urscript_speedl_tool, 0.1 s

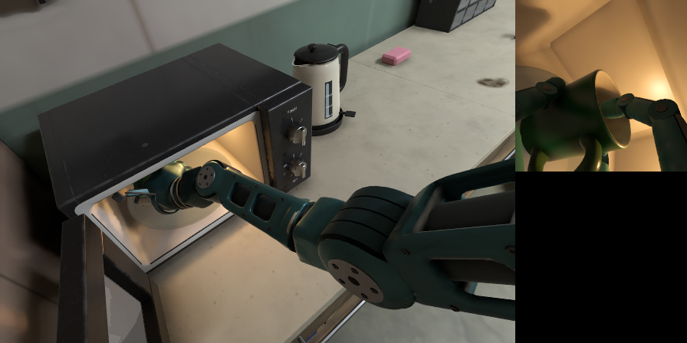R -293 393 430, -63 14 77, 63 -50 60, 55, tips 0 -51 152, 7 4 143, -42 24 152. Camera 482, -9 72 69, 99 13 0

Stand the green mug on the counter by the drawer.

speedl(in_tool([0.002, 0.003, -0.003, 0.00, 0.00, 0.00]), a=5)
rq_move(186)
set_thumb([0.000, 0.000, 0.000])
set_index([0.000, 0.000, 0.000])
set_middle([0.000, 0.000, 0.000])
